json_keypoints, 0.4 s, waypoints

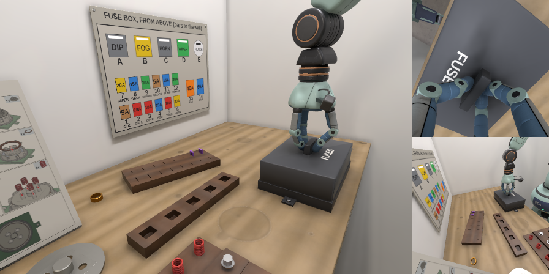R 295 -137 86, -2 1 -100, 99 -16 -2, 6, tips 0 -18 145, 3 6 145, -7 6 143. Base. Camera 277 412 282, 44 -84 -31, -89 -45 -4
{"arm": {"points": [297.3, -138.5, 205.9, 282.2, -135.0, 86.2, 308.2, -139.4, 85.7], "thumb": [0.0, -18.2, 145.5], "index": [3.1, 5.7, 145.1], "middle": [-6.9, 5.7, 143.0]}, "base": [0.0, 0.0, 0.000]}

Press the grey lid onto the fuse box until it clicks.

{"arm": {"points": [296.5, -137.5, 208.1, 280.0, -134.5, 88.2, 310.7, -140.0, 87.9], "thumb": [0.0, -21.4, 146.4], "index": [6.0, 7.5, 145.6], "middle": [-9.9, 7.4, 143.5]}, "base": [0.0, 0.4, 0.000]}
